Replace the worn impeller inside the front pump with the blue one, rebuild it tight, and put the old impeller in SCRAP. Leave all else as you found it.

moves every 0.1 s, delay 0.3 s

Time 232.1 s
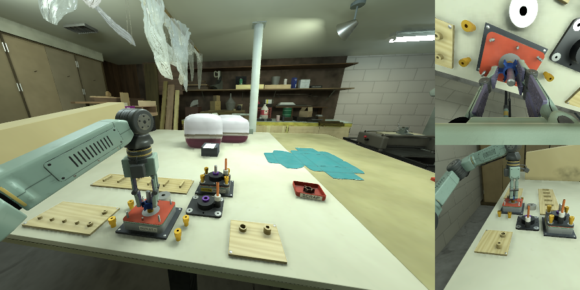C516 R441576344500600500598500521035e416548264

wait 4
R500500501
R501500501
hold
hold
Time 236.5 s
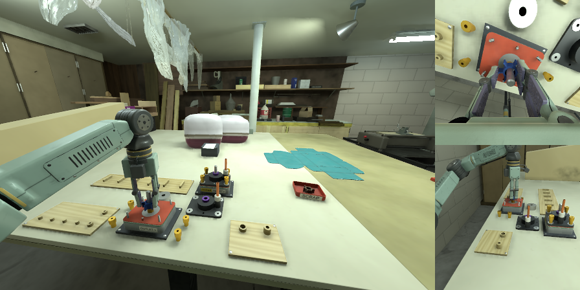C516 R441576344500600501598500521035e415548264

hold
R500509501
R500506501
R499503500
R499500500500500500500
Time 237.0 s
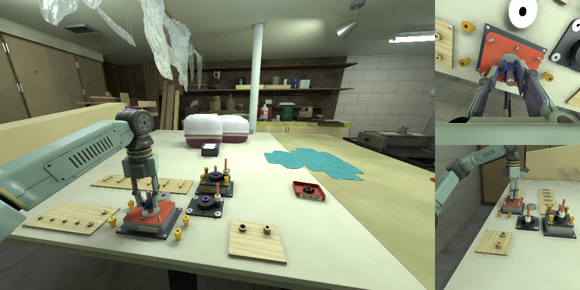C516 R441576344499600501598500521035e415548264

R500499500
R500499500
hold
hold
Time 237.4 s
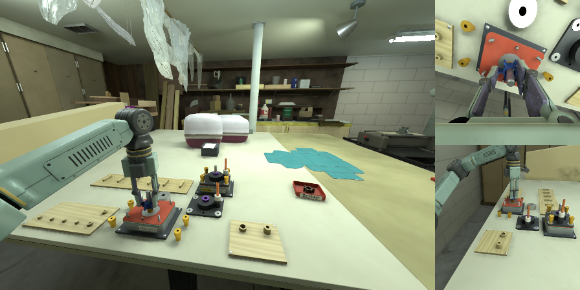C516 R441576344500600500598500521035e415548264

hold
hold
hold
hold
R501500501
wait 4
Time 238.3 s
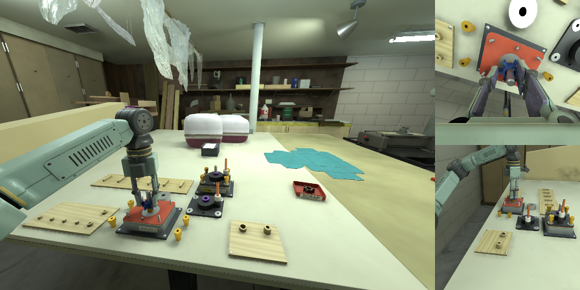C516 R442576344500600500598500521035e416548264

hold
R499500500
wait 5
R501501501
hold
R500500500
hold
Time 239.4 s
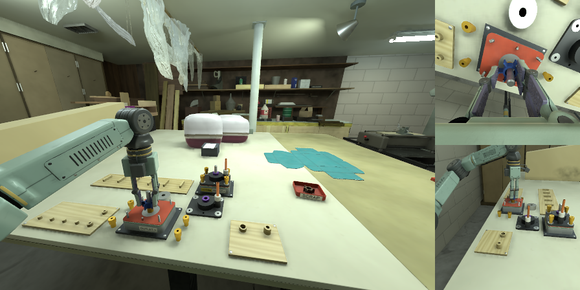C516 R441576344500600500598500521035e416548264

hold
R500502500
R500504500
R500505500
R500506500
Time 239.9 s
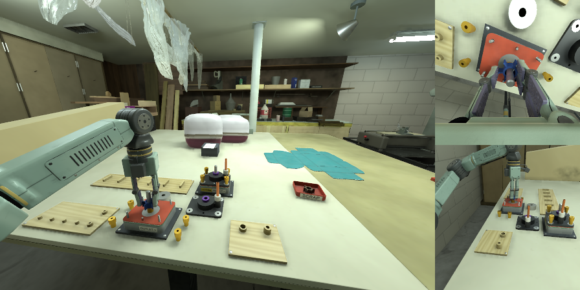C516 R442576344500600500598500521035e416548264

R500507500
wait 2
R499505500
R499504500
hold
R499503500
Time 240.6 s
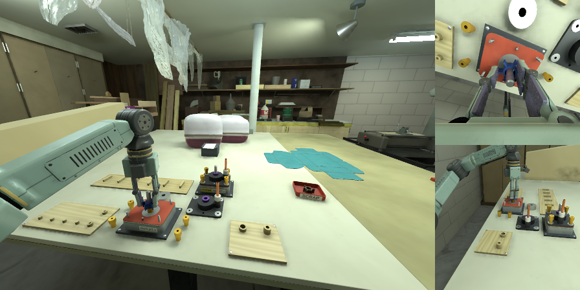C516 R442576344500600500598500521035e415548264

hold
hold
R498503499
hold
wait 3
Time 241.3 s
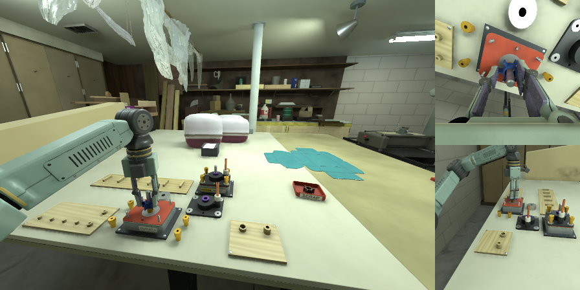C516 R441576344500600500598500521035e415548264

hold
hold
hold
R498503499
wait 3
R498501500
hold
hold
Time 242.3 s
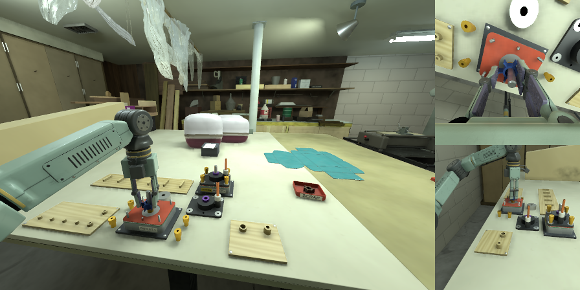C516 R441577344500600500598500521035e415549264

R499502500
R499503500
R499504500
R499504500
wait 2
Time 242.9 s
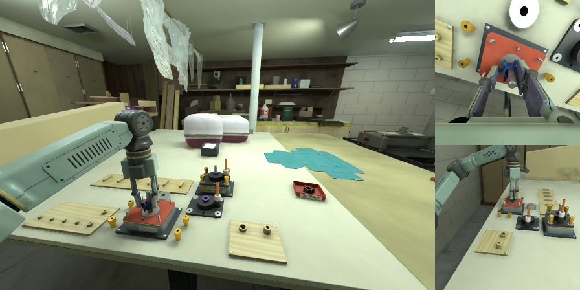C516 R441577344500600500598500521035e415549264

hold
R500502500
R501502501
R501501501
hold
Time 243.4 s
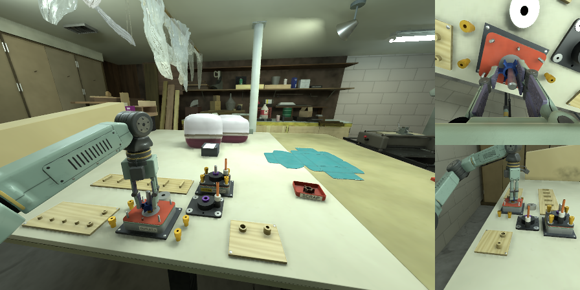C516 R441578344500600500598500521035e415549264

hold
hold
hold
R501501500
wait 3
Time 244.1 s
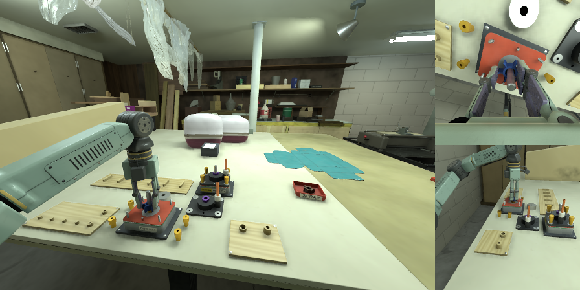C516 R441578344500600500598500521035e415549264

R500502501
R500504501
R500505500
R500506500
R500507500
R500507500
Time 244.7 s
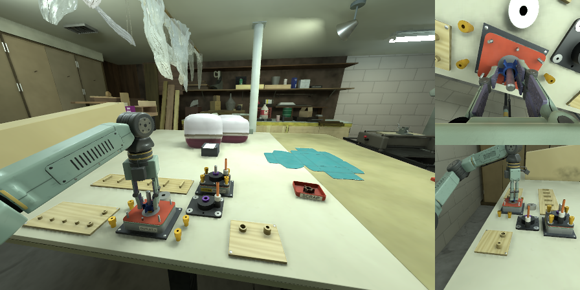C516 R442578344500600500598500521035e415549264

R500506500
R500506500
R500508500
R500510500
